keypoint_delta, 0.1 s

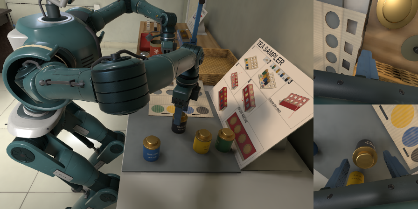R 105 441 552, 0 100 -1, 40 1 92, 72. L 64 444 910, 0 97 -25, -2 25 97, 0. Base. Camera 519, 3 59 81, 100 -5 0

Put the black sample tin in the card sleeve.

R499524498501499501501499501 L500500500500501504500499496 B500500500
